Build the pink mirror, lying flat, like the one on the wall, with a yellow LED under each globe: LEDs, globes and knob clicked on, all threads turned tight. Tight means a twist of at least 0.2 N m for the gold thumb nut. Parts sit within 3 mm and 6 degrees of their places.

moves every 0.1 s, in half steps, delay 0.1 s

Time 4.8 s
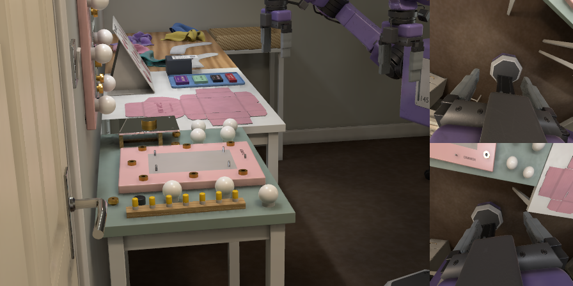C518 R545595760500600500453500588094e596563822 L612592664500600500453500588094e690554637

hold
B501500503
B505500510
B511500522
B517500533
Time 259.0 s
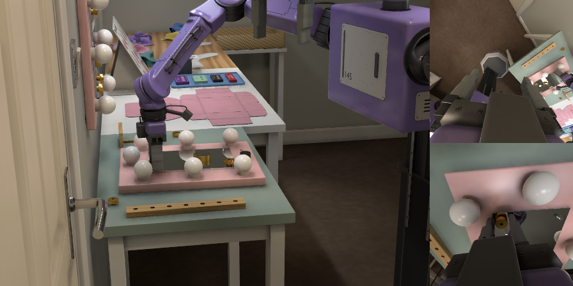C518 R459654682500600500483500599026e511550725 L531553575500600500427500568094e605516539

R500500500500650500500e500470463
R500498500500646500500
R500498500500610500500
hold
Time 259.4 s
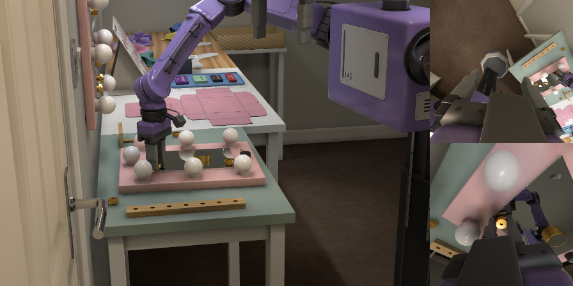C518 R459654682500600500561500579026e511545718 L531553575500600500427500568094e605516539

hold
hold
hold
hold
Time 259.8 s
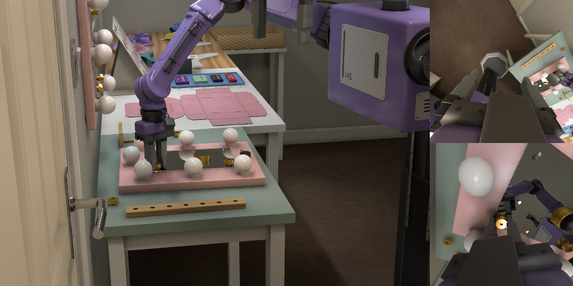C518 R459654682500600500575500566024e511544717 L531553575500600500427500568094e605516539

R500498500500540500500e501494490
R500498500500578500500
R500498500500612500500
R500498500502618501500e503480459
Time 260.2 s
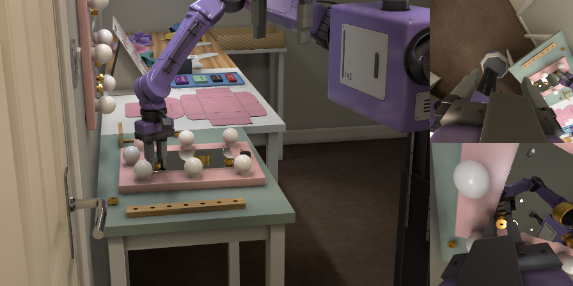C518 R459654682500600499588500548025e511542714 L531553575500600500427500568094e605516539

R500498500502592501500
hold
hold
hold
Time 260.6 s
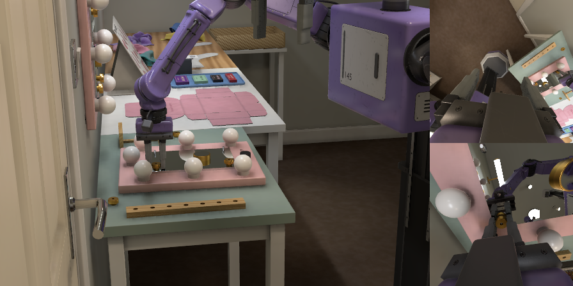C518 R459654682500600500600500504025e512541711 L531553575500600500427500568094e605517539

hold
hold
R499500502500504500515
hold
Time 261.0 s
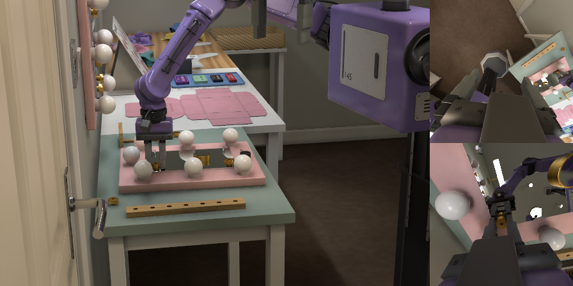C518 R459654682500600500600500503026e512541711 L531553575500600500427500568094e605516539

hold
R502500501
R500496500500500500500
R502480501
